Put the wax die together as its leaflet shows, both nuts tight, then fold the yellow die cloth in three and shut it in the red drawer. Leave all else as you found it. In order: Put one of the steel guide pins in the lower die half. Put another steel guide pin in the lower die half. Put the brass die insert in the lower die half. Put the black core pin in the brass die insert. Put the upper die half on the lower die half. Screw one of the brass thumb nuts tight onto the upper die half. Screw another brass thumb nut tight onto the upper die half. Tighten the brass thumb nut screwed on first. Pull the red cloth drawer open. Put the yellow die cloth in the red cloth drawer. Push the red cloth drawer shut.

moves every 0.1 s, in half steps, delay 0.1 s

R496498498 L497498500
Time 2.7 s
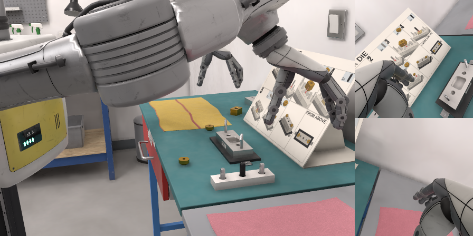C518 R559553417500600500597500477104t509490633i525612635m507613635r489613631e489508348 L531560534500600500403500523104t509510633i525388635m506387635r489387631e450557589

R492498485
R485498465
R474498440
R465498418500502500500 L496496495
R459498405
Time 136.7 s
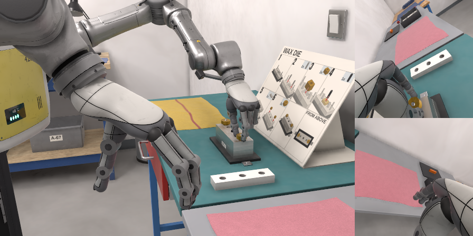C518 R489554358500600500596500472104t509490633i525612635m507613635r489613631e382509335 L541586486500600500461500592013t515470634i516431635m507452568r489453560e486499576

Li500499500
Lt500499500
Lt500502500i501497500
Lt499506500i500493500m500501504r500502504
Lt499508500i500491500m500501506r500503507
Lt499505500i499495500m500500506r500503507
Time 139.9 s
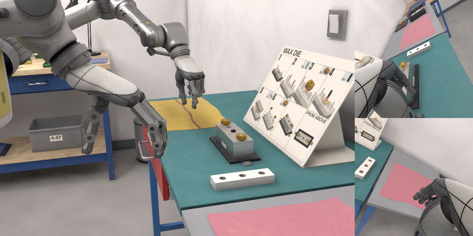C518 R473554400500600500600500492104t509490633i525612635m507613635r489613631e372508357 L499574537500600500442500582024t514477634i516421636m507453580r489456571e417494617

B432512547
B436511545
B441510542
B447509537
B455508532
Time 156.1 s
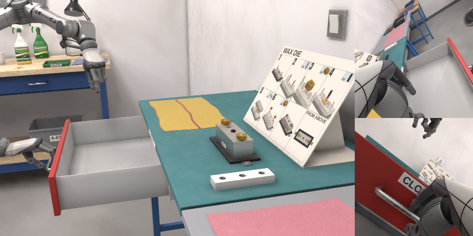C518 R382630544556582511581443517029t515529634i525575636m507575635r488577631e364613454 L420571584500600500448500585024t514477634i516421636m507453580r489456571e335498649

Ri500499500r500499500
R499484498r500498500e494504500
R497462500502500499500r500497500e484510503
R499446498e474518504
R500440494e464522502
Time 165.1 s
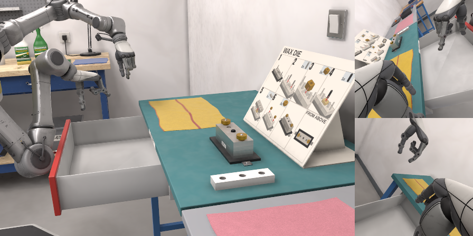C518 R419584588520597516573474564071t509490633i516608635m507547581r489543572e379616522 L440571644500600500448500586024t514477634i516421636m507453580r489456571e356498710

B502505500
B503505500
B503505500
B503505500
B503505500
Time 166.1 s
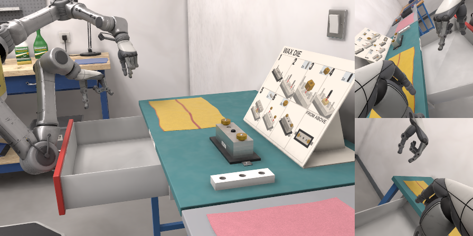C518 R421584593520597516573475564071t509490633i516608635m507547581r489543572e381616527 L442571650500600500448500586024t514477634i516421636m507453580r489456571e358498715

B503504500
B503504500
B503504500
B502504500
B502504500
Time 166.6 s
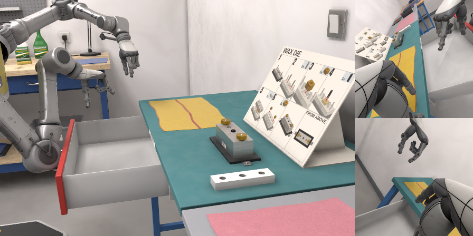C518 R422584596520597516573474564071t509490633i516608635m507547581r489543572e382616530 L443571653500600500448500586024t514477634i516421636m507453580r489456571e359498718

B502504500
B502504500
B502504500
B502503500
B502503500
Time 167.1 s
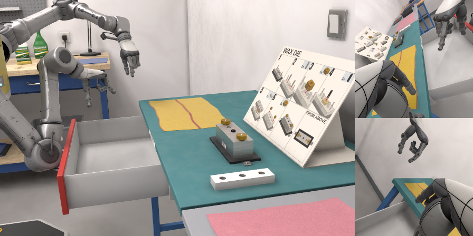C518 R422584598520597516573474564071t509490633i516608635m507547581r489543572e383616532 L444571655500600500448500586024t514477634i516421636m507453580r489456571e360498720

hold
B501502499
B501502500
hold
B501501500
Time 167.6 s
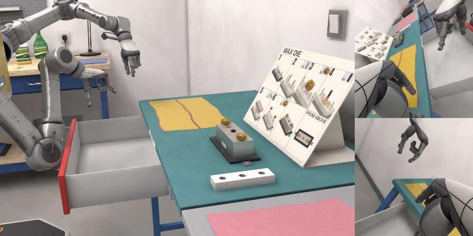C518 R423584600520597516573474564071t509490633i516608635m507547581r489543572e383616533 L444571656500600500448500586024t514477634i516421636m507453580r489456571e360498721

B501501500
hold
B500501500
hold
B501502500
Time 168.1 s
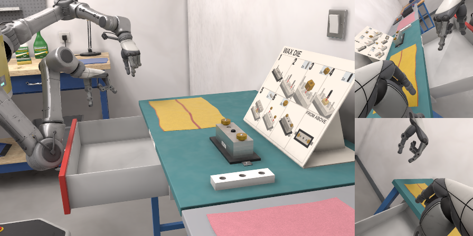C518 R423584600520597516573474564071t509490633i516608635m507547581r489543572e383616534 L445571656500600500448500586024t514477634i516421636m507453580r489456571e360498722

B502502500
B502504500
B503505500
B504507500
B505507500
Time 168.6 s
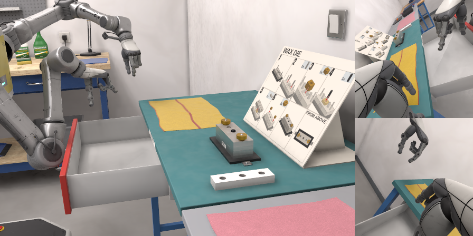C518 R424584602520597516573474563071t509490633i516608635m507547581r489543572e384616536 L445571658500600500448500586024t514477634i516421636m507453580r489456571e361498724

B505508500
B505509500
B505509499
B505509499
B505509500
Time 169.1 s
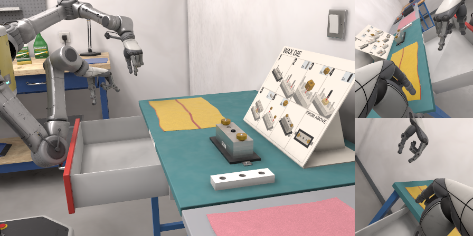C518 R425584607520597516573475563071t509490633i516608635m507547581r489543572e386616541 L447571663500600500448500586024t514477634i516421636m507453580r489456571e363498729

B505509500
B505508500
B505508500
B504507500
B503505500
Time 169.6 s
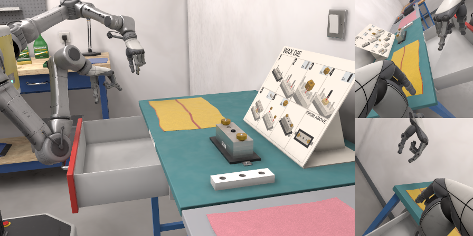C518 R427584612520597516573474563071t509490633i516608635m507547581r489543572e387616546 L449571668500600500448500586024t514477634i516421636m507453580r489456571e365498734

B502504500
B502503500
hold
hold
B500501500
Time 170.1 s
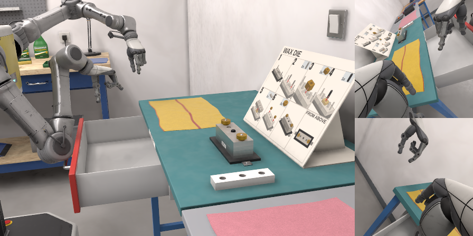C518 R428584613520597516573475563071t509490633i516608635m507547581r489543572e388616547 L449571670500600500448500586024t514477634i516421636m507453580r489456571e365498735

B501503500
B503505500
B504506500
B504506500
B504507500
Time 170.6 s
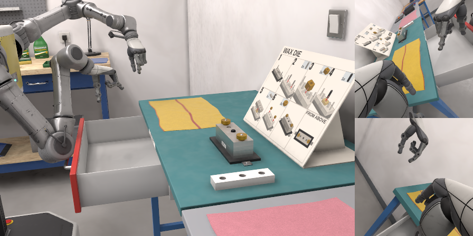C518 R428584616520597516573474563071t509490633i516608635m507547581r489543572e389616550 L450571672500600500448500586024t514477634i516421636m507453580r489456571e366498738

B504508500
B505509500
B505509500
B506509500
B506509500
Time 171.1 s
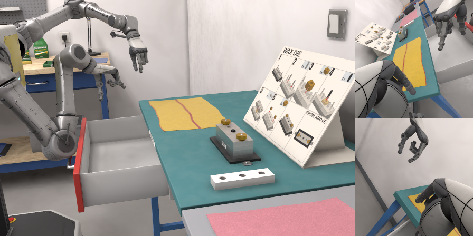C518 R430584620520597516573475563071t509490633i516608635m507547581r489543572e390616555 L452571677500600500448500586024t514477634i516421636m507453580r489456571e368498743

B505509500
B504508500
B504507500
B504507500
B503506500
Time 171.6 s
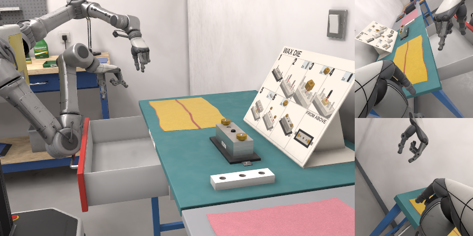C518 R431584625520597516573474563071t509490633i516608635m507547581r489543572e392616559 L453571681500600500448500586024t514477634i516421636m507453580r489456571e369498747

B502504500
hold
B501501500
hold
B501502499
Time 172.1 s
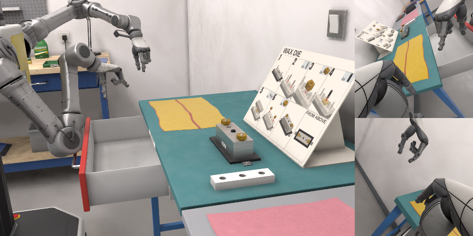C518 R432584627520597516573474563071t509490633i516608635m507547581r489543572e392616560 L454571683500600500448500586024t514477634i516421636m507453580r489456571e370498749

B502504499
B504506500
B504507500
B504508500
B505508500
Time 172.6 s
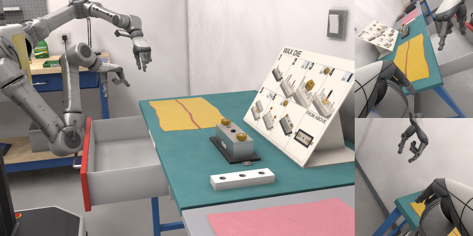C518 R433584629520597516573475563071t509490633i516608635m507547581r489543572e393616564 L455571686500600500449500586024t514477634i516421636m507453580r489456571e371498752

B505508500
B505509500
B505509500
B505508500
B504507500
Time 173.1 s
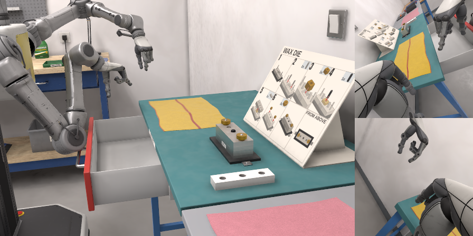C518 R435584634520597516573474563071t509490633i516608635m507547581r489543572e395616568 L456571691500600500449500586024t514477634i516421636m507453580r489456571e373498757

B504506500
B503505500
hold
B501502500
hold
